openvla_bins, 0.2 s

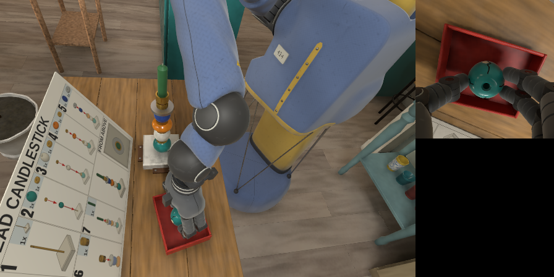R -70 193 615, -15 60 79, 55 71 -43, 45, tips 0 -34 176, 15 34 178, -15 33 178. Camera 663, 16 -60 -79

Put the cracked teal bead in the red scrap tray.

127 130 132 128 128 128 51 128 128 128 128 128 128 128 128 128
